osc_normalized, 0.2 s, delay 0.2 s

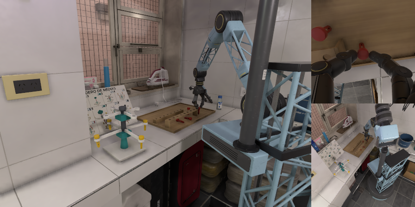R 708 -111 82, 2 -7 -100, 28 -96 8, 21, tips 0 -23 176, 30 125 157, 0 22 179, -30 124 157. Base. Camera -502 727 503, 90 -34 -27, -35 -94 1

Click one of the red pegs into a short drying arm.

[0.000, 0.004, 0.027, 0.000, 0.000, 0.000, 0.96, 0.000, 0.027, -0.012, 0.000, -0.034, 0.024, 0.000, -0.041, -0.019, 0.000, -0.017, 0.011, 0.000, 0.000, 0.000]
